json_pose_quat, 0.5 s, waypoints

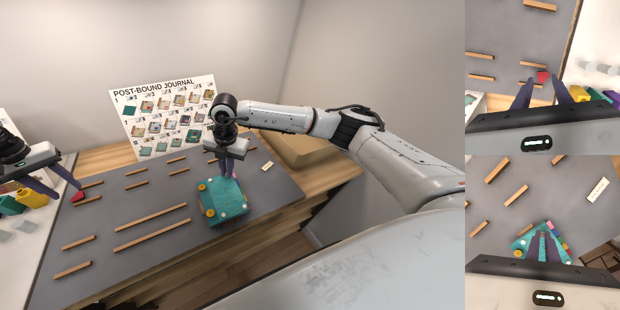R 468 -127 72, 1 0 -100, -66 -75 -1, 13. L 589 394 75, 0 0 -100, -36 93 0, 49. Base. Camera 145 -28 527, 64 -24 -73, -35 -94 0
{"right": {"position": [0.468, -0.127, 0.072], "rotation": [0.001, -0.935, 0.355, -0.003], "gripper": 0.013}, "left": {"position": [0.589, 0.394, 0.075], "rotation": [0.001, -0.184, 0.983, 0.000], "gripper": 0.049}, "base": [0.000, 0.000, 0.000]}

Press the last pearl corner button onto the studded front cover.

{"right": {"position": [0.477, -0.137, 0.066], "gripper": 0.006}}
